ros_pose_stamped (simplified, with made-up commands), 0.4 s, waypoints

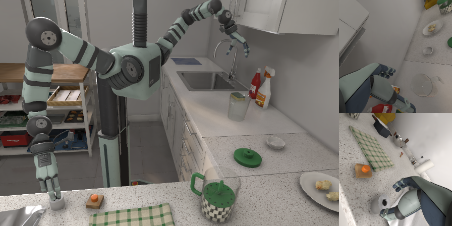R 33 -579 69, 8 -7 -99, 70 -71 11, 57, tips 12 5 105, 20 74 105, 6 74 106, -8 34 55. L 485 290 377, 0 0 -100, -100 0 0, 81, tips 13 10 103, 18 -89 104, 3 -89 105, -11 -90 102. Base. Camera 489 -951 604, -25 86 -45, 95 31 6
right_pose: {position: {x: 0.0329, y: -0.5794, z: 0.0694}, orientation: {x: 0.923, y: 0.381, z: 0.026, w: 0.048}}
right_gripper: {position: 0.0566}
right_thumb: {thumb_x: 0.0123, thumb_y: 0.0045, thumb_z: 0.1046}
right_index: {index_x: 0.0200, index_y: 0.0737, index_z: 0.1053}
right_middle: {middle_x: 0.0056, middle_y: 0.0738, middle_z: 0.1057}
right_ring: {ring_x: -0.0083, ring_y: 0.0339, ring_z: 0.0554}
left_pose: {position: {x: 0.4851, y: 0.2897, z: 0.3765}, orientation: {x: 0.707, y: -0.707, z: 0.000, w: 0.001}}
left_gripper: {position: 0.0806}
left_thumb: {thumb_x: 0.0126, thumb_y: 0.0103, thumb_z: 0.1033}
left_index: {index_x: 0.0177, index_y: -0.0890, index_z: 0.1043}
left_middle: {middle_x: 0.0034, middle_y: -0.0895, middle_z: 0.1053}
left_ring: {ring_x: -0.0106, ring_y: -0.0901, ring_z: 0.1021}
base: {forward: 0.0000, left: 0.0000, turn_left: 0.000}

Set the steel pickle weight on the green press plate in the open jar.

right_pose: {position: {x: 0.0293, y: -0.5832, z: 0.0337}, orientation: {x: 0.923, y: 0.381, z: 0.026, w: 0.048}}
right_gripper: {position: 0.0525}
right_thumb: {thumb_x: 0.0123, thumb_y: 0.0075, thumb_z: 0.1046}
right_index: {index_x: 0.0200, index_y: 0.0702, index_z: 0.1053}
right_middle: {middle_x: 0.0056, middle_y: 0.0703, middle_z: 0.1057}
right_ring: {ring_x: -0.0083, ring_y: 0.0339, ring_z: 0.0555}
left_pose: {position: {x: 0.4850, y: 0.2888, z: 0.3767}, orientation: {x: 0.707, y: -0.707, z: 0.000, w: 0.001}}
base: {forward: 0.0001, left: 0.0000, turn_left: 0.000}
